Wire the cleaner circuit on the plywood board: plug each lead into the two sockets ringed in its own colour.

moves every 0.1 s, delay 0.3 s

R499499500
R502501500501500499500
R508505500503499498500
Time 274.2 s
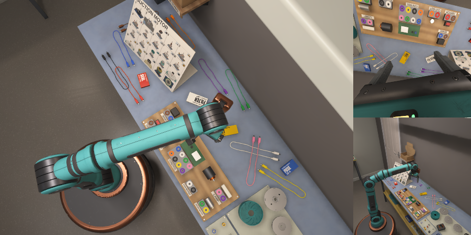C576 R527745293500600500417500557110

R520513500507497496500
R533522501510496493500
R547532502514495491500
R558540502517494489500
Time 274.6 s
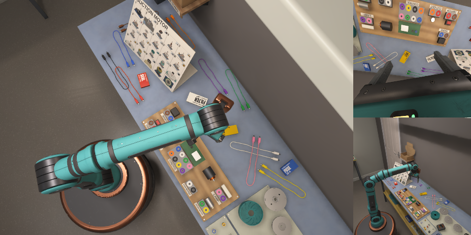C576 R528746293501600502417500556110

R565545503520493488500
R569547502522492487500
R569548502522492487500
R569548502522493488460
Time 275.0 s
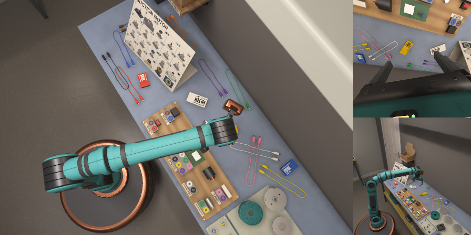C576 R544757294510598518414499551110

R568549502522493489460
R568550503523493489460
R566550502522493490460
R562549502521494491460
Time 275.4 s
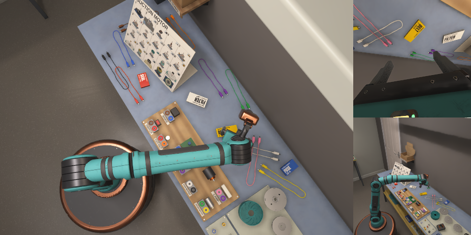C576 R568774295520588543409499542095

R553547501518495492473
R541545501514496494500
R526537501510497496500
R513529500
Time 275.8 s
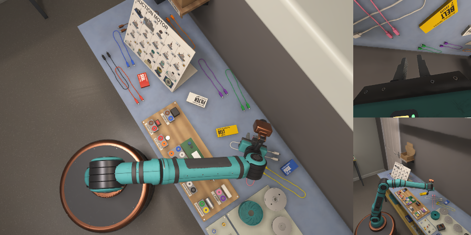C576 R590791296524572565406499535019

R505517500
R500508500
hold
hold
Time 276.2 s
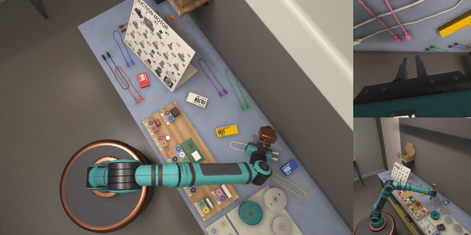C576 R599804296524563574405500531019

hold
hold
hold
R498497500
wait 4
